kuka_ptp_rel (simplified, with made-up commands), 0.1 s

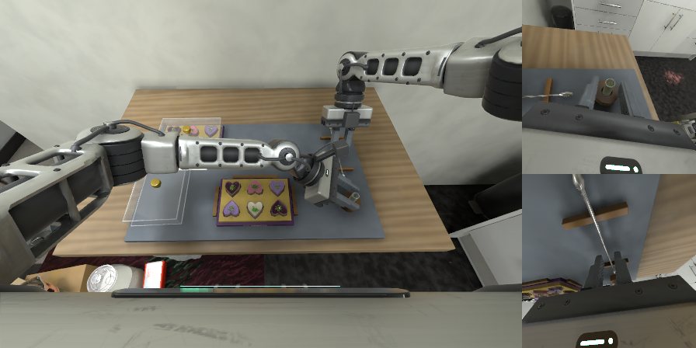R joints 86 24 -118 55 -61 90 -155, 460 -219 37, -50 -1 -86, 1 -100 0, 20. L joints 60 6 -97 84 -74 27 -53, 313 -217 48, -22 -84 -50, -97 26 0, 36. Torso joints 440. Base. Head 0 58. Camera 109 0 478, 53 0 -85, 0 -100 0

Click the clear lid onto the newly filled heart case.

R: PTP_REL {A1 2.46, A2 0.33, A3 -1.85, A4 1.68, A5 1.95, A6 0.09, A7 0.41}
L: PTP_REL {A1 2.01, A2 0.64, A3 -0.41, A4 1.81, A5 -0.45, A6 0.07, A7 2.65}
L: GRIP(43.6)
SET_torso({t1 0.9})
